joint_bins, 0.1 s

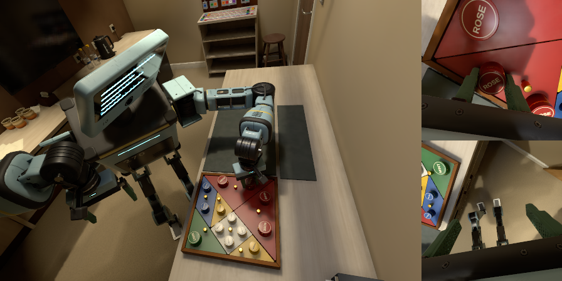R joints 155 35 -89 109 122 -99 78, 413 -128 274, 0 0 -100, 0 -100 0, 110. L joints 116 64 -82 118 88 -93 37, 455 309 52, 0 0 -100, -30 -96 0, 42. Torso joints 330. Base. Camera 829 62 767, -67 23 -70, 48 86 -17

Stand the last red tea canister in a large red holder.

128 128 128 128 128 128 128 255 128 128 128 128 128 128 128 124 128 128 128 128
